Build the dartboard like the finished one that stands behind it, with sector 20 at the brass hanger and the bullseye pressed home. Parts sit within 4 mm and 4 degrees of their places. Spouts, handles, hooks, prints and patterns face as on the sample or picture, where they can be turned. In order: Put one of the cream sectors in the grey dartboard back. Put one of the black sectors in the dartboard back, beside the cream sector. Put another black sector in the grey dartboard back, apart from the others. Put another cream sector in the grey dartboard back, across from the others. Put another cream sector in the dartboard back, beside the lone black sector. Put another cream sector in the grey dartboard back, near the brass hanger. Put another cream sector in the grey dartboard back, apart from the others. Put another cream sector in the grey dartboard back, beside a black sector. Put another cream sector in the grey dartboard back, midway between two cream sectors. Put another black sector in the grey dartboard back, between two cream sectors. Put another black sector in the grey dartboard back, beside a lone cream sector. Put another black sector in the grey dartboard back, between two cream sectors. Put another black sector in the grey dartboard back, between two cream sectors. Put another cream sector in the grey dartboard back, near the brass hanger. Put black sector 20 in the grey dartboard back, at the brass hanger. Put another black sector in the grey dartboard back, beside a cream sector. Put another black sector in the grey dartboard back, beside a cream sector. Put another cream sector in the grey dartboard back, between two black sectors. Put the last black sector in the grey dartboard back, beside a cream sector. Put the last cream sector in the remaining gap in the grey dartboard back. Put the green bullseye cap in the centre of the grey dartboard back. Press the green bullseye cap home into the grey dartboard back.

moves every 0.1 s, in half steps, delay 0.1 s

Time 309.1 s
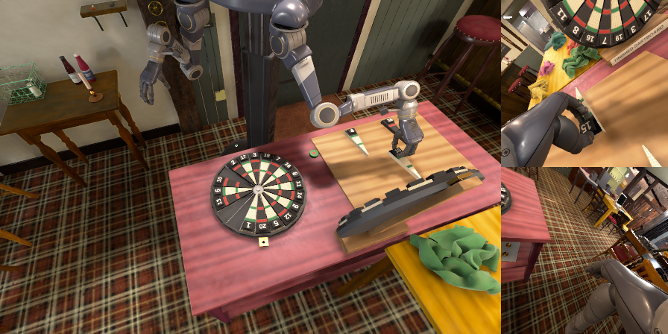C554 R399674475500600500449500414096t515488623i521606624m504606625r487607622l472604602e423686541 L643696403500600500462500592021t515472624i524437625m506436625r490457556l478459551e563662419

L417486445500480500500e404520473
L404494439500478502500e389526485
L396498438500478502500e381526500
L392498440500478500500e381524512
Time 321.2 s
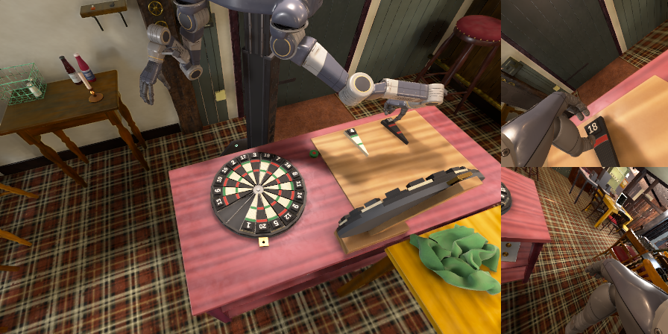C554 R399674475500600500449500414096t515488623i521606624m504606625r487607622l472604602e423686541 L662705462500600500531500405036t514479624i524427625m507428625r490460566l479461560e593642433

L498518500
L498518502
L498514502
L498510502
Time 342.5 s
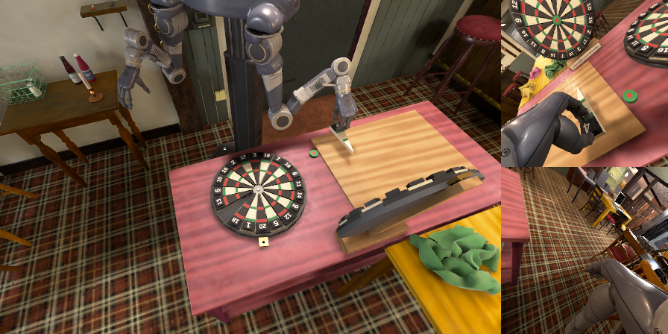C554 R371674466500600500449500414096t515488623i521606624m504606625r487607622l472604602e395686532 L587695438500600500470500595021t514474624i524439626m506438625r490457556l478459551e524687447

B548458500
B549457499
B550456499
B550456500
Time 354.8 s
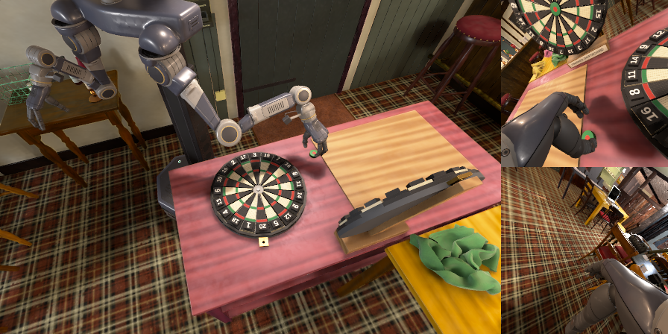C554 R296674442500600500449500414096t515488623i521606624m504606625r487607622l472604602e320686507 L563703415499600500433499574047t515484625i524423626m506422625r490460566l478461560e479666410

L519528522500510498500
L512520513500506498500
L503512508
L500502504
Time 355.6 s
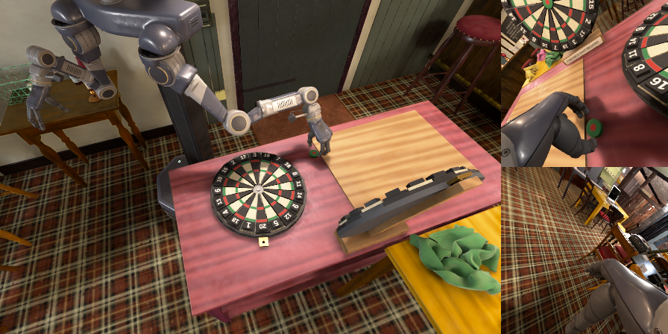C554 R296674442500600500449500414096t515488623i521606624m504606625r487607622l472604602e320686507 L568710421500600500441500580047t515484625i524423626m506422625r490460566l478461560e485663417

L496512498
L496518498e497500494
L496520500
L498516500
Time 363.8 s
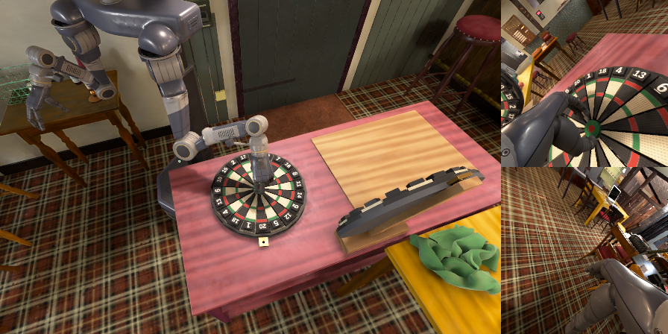C554 R296674442500600500449500414096t515488623i521606624m504606625r487607622l472604602e320686507 L504705374500600500487500599037t515479624i524428626m507427625r490459565l478461558e436685409

L501502506t500495500i500507500m500505500
L501502506t500495500i500507500m500505500
L500502504t500496500i500507500m500505500
L500504502t500496500i500507500m500505500
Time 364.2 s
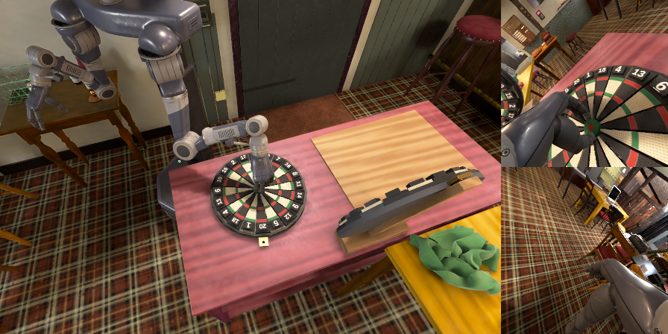C554 R296674442500600500449500414096t515488623i521606624m504606625r487607622l472604602e320686507 L504706375500600500487500599024t515473624i524436626m507433625r490460566l479461559e436685410

Lt500495500i500507499m500505500
L500502502t500495500i500507499m500505500
L500502502t500495500i500506500m500505500
L500504502t500495500i499505500m500505500
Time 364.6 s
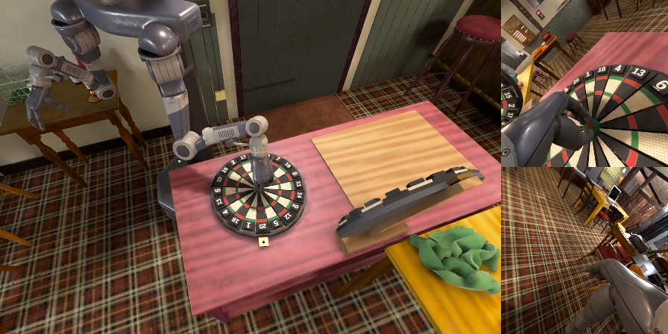C554 R296674442500600500449500414096t515488623i521606624m504606625r487607622l472604602e320686507 L504707375500600500487500599010t515467625i524445625m507440625r490460566l479461559e436686410

Lt500495500i499504500m500505500
L500502502t500495500m500505500
L500504502t500495500i500502500m500506500
L500506502t500495500m500505500
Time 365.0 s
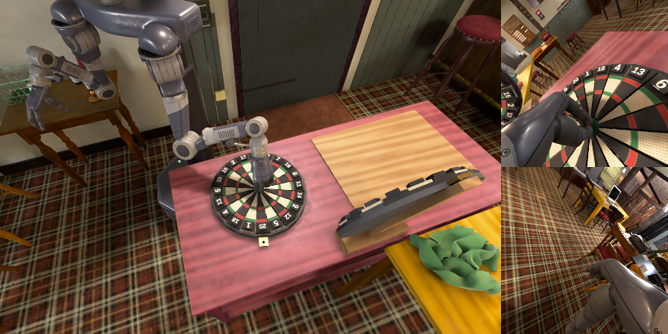C554 R296674442500600500449500414096t515488623i521606624m504606625r487607622l472604602e320686507 L504708375500600500487500599000t515462625i523449626m507446626r490460566l479461559e436686411

L500508500t500498499m500501499
L500516500t501489496i499505498m499505497r500500499l500500499
L502522502t502480492i498508496m499508496r500500497l500500497
L502528502t502475490i497511495m499510495
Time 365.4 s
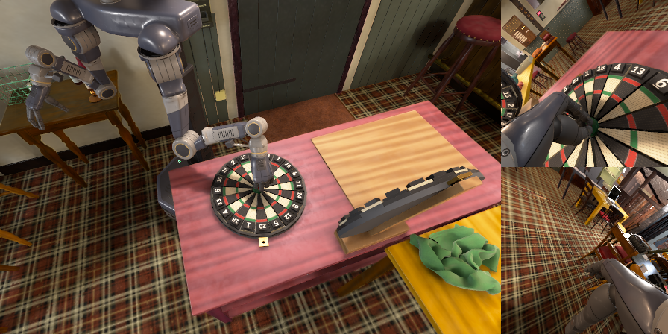C554 R295674442500600500449500414096t515488623i521606624m504606625r487607622l472604602e320686507 L504708375500600500487500599000t515460624i523451625m506450624r490460565l479461559e436686411

L502534498i497509496r500500497
L504538496r500500497l501499498
L503540494l501499498
Lr500500497l501499498
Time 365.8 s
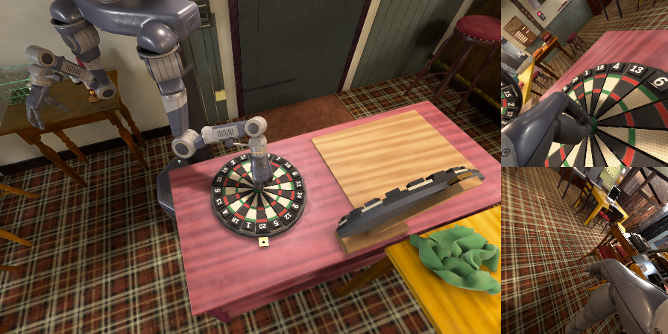C554 R295675443500600500449500414096t515488623i521606624m504606625r487607622l472604602e321686507 L504708376501600499487501599000t515458624i523451625m506453623r490460561l479460555e435686412

Lr500500497l500500498
Ll500500498
Lr500499498l500500498
Ll500499498
L503546494r500499499
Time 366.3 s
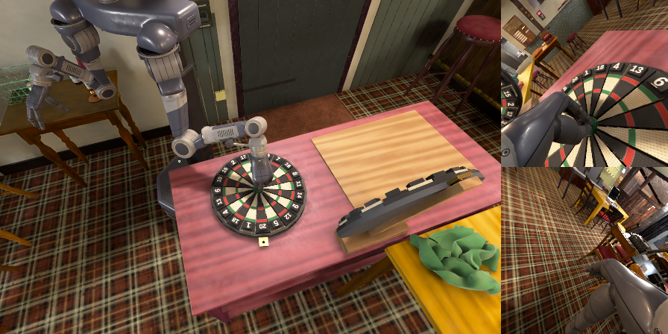C554 R295675443500600500449500414096t515488623i521606624m504606625r487607622l472604602e320686507 L504708376500600500487500599000t515458624i523452625m506453623r490459558l479459552e436686411

L503550494r499499499
L503552494
Lr499499499
Lr500499499
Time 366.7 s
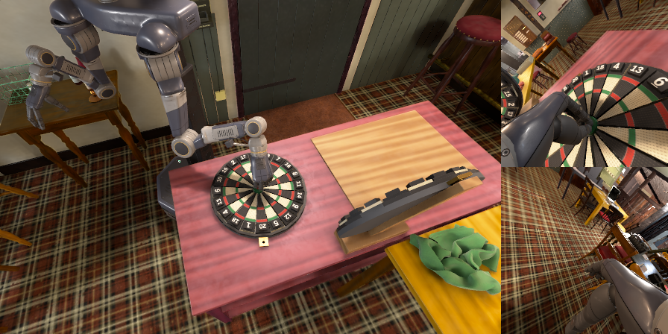C554 R295675443500600500449500414096t515488623i521606624m504606625r487607622l472604602e320686507 L504709376501600499487501599000t515458624i523451625m506453623r490458557l478459551e436686411

hold
L503548494t502479491m499506497
L503534494t501489496i500500499m500498500r500500501l500500501
L503516494t500509500i501485501m500484502r500501503l500501503
L503496494t500523501i502473502m500471503r500502508l501502507
L502474498t499527501i501478501m501476502r500501505
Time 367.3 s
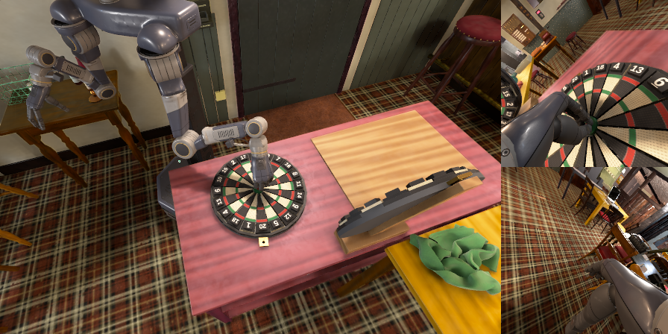C554 R296674443500600500449500414096t515488623i521606624m504606625r487607622l472604602e320686507 L504708375500600501487499599000t516459624i523449625m506449623r490458557l478459552e436686411

L503448506t499521500i500479499m500484500l500501504
L509434511t500508500i499492499r500500502l500500502
L520430518t500501500i499497500l500500502
L531434523r500500502
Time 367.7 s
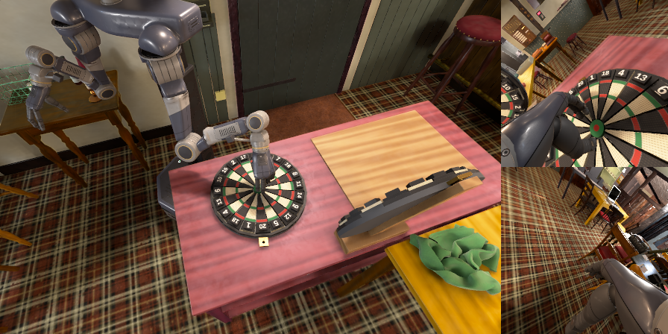C554 R296674442500600500449500414096t515488623i521606624m504606625r487607622l472604602e320686507 L506699375500600500487500599047t515485624i524422625m507424625r490460563l478461558e440684406

L539442526t500499500r500500502
L546448529e568476496
L546456531e574498550
L544468533e570508578
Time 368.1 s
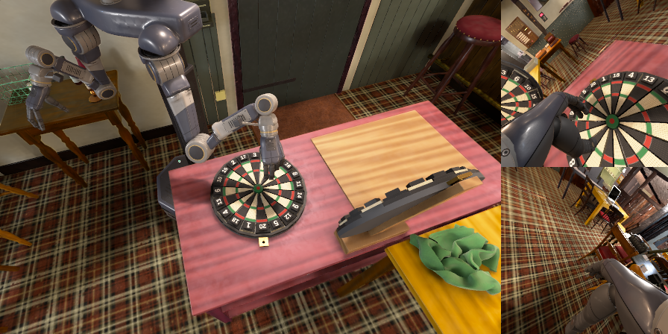C554 R296674442500600500449500414096t515488623i521606624m504606625r487607622l472604602e320686507 L515684381500600500487500599046t515484625i523423626m506423625r490460566l479461560e458678405

L536480530e550504563
L525488521e532498536
L515492510e516496518
L507496505e507498509
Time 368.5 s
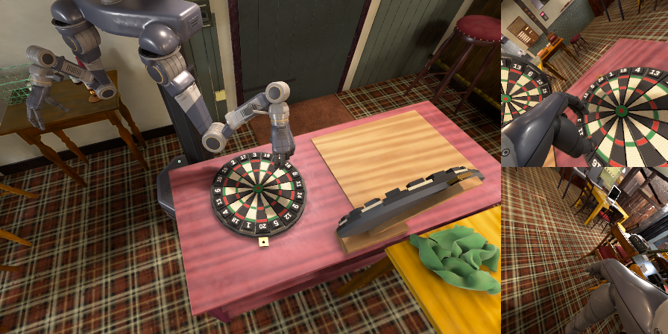C554 R296674442500600500449500414096t515488623i521606624m504606625r487607622l472604602e320686507 L522680387499600500487500599046t515484625i523423626m506423625r490460566l479461560e466678414

L502498504
hold
hold
hold
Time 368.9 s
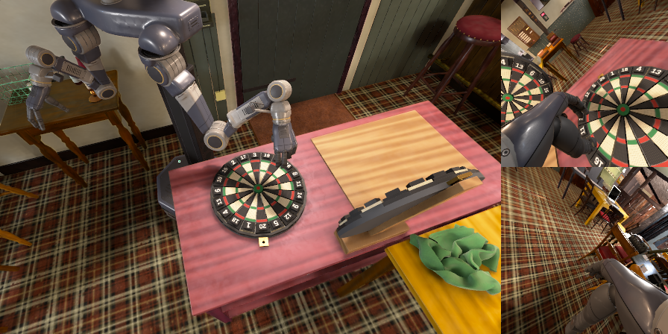C554 R296674442500600500449500414096t515488623i521606624m504606625r487607622l472604602e320686507 L523680387500600500487500599046t515484625i523423626m506423625r490460566l479461560e467678415

hold
hold
hold
hold
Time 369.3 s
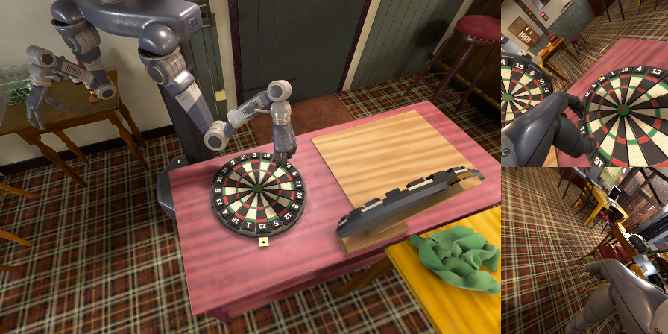C554 R296674442500600500449500414096t515488623i521606624m504606625r487607622l472604602e320686507 L523680387500600500487500599046t515484625i523423626m506423625r490460566l479461560e467678415

hold
hold
hold
hold
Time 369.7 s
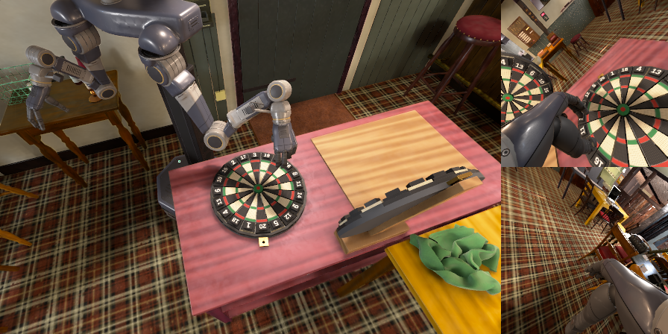C554 R296674442500600500449500414096t515488623i521606624m504606625r487607622l472604602e320686507 L523680387500600500487500599046t515484625i523423626m506423625r490460566l479461560e467678415

done
